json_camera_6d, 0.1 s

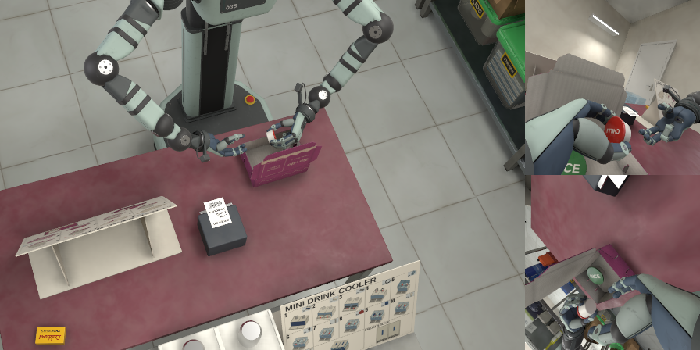R -62 -99 1974, 95 -28 10, 4 45 89, 58, tips 12 4 104, 20 75 106, 6 75 105, -8 34 55. L 30 -118 2010, -95 30 8, -21 -82 53, 31, tips 13 -17 104, 20 -61 105, 5 -61 105, -8 -36 48. Base. Camera 1876, 11 -43 -90
{"right": {"position": [-0.062, -0.099, 1.974], "rotation": [0.298, 0.849, -0.436, 0.039, 0.446, 0.894], "gripper": 0.058, "thumb": [0.012, 0.004, 0.104], "index": [0.020, 0.075, 0.106], "middle": [0.006, 0.075, 0.105], "ring": [-0.008, 0.034, 0.055]}, "left": {"position": [0.030, -0.118, 2.010], "rotation": [-0.228, -0.483, -0.846, -0.215, -0.822, 0.527], "gripper": 0.031, "thumb": [0.013, -0.017, 0.104], "index": [0.020, -0.061, 0.105], "middle": [0.005, -0.061, 0.105], "ring": [-0.008, -0.036, 0.048]}, "base": [0.000, 0.000, 0.000]}

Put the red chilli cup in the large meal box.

{"right": {"position": [-0.066, -0.099, 1.962], "rotation": [0.406, 0.758, -0.510, 0.040, 0.543, 0.839], "gripper": 0.078, "thumb": [0.012, -0.008, 0.104], "index": [0.020, 0.086, 0.105], "middle": [0.005, 0.086, 0.105], "ring": [-0.008, 0.034, 0.055]}, "left": {"position": [0.030, -0.115, 2.014], "rotation": [-0.332, -0.543, -0.772, -0.099, -0.793, 0.600], "gripper": 0.017, "thumb": [0.013, -0.024, 0.103], "index": [0.019, -0.058, 0.105], "middle": [0.005, -0.057, 0.104], "ring": [-0.008, -0.036, 0.048]}, "base": [0.000, 0.000, 0.000]}
